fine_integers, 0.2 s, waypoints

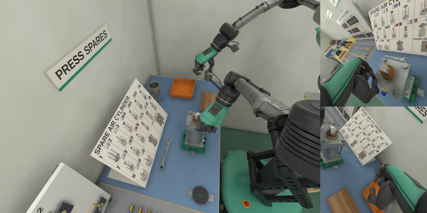R 480 -227 230, -1 1 -100, 90 43 0, 8, tips 17 30 106, 18 64 108, 6 44 74, -10 40 66, -21 39 60. L 440 76 185, 1 0 -100, -59 -81 -1, 2, tips 18 -34 106, 18 -59 107, 7 -43 65, -10 -41 58, -21 -40 53. Base. Camera 475 452 729, 25 -63 -74, -96 -26 -10
48010,-22689,22969,-16753,-26451,-82,831,1714,3043,10634,1765,6364,10766,647,4382,7388,-970,4049,6619,-2146,3909,5954,44041,7639,18536,-29873,9657,-168,206,1782,-3391,10587,1835,-5881,10686,679,-4314,6488,-973,-4105,5780,-2124,-3976,5275,0,0,0

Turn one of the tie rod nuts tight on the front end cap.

48066,-22663,22947,-16755,-26452,-66,806,1726,3051,10632,1747,6346,10753,642,4307,7343,-970,4044,6589,-2112,3919,5902,44299,7657,18509,-27383,15287,-167,0,1778,-3841,10335,1886,-5428,10486,678,-4359,6424,-980,-4150,5685,-2118,-4040,5207,7,-11,0
